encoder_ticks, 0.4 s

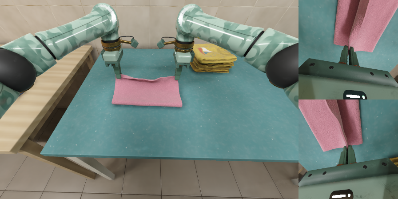R joints 112 16 -89 59 133 -117 -5, 659 -126 73, -6 0 -100, 100 -4 -6, 3. L joints 109 16 -83 57 130 -121 -10, 668 138 74, -5 -1 -100, -100 3 5, 6. Torso joints 152. Base. Head 0 49. Camera 236 0 399, 66 0 -75, 0 -100 0
3319,2235,1031,2724,3567,718,1988,3,3284,2236,1107,2695,3529,668,1939,6,152,0,0,2048,2047,2603

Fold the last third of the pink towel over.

3294,2197,1044,2631,3527,735,1925,0,3266,2202,1117,2619,3492,687,1885,7,152,0,0,2048,2047,2603
